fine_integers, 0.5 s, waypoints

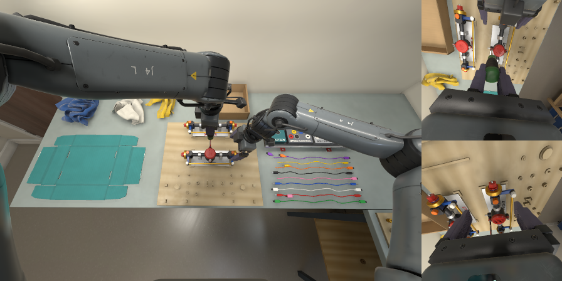R 466 -103 135, 0 34 -94, -100 1 0, 94. L 489 1 273, 0 1 -100, -100 8 0, 28. Base. Head 0 66. Camera 220 0 763, 41 0 -91, 0 -100 0
46635,-10294,13469,-20219,20407,3641,9375,48875,53,27277,-21249,23052,164,2824,0,0,0,-24,11519

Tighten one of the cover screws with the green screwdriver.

46619,-10279,13485,-20218,20406,3645,9375,48860,111,26769,-5333,30836,9,0,1,-5,-2,-26,11522
